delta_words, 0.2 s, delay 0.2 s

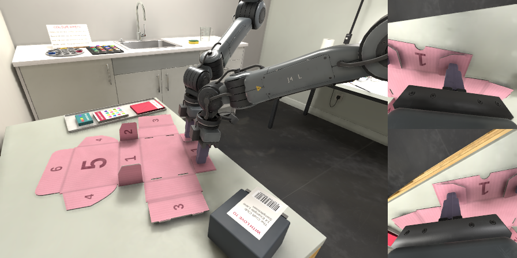R -3 420 669, -10 99 -3, 27 0 -96, 0. L 38 420 524, -10 99 -3, 27 0 -96, 0. Base. Camera 441, 2 51 86, 100 -4 0

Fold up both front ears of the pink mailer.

R left 14 up 25 near 25 tipnear 1 open 1 L right 20 up 13 away 4 tipleft 1 B500500500
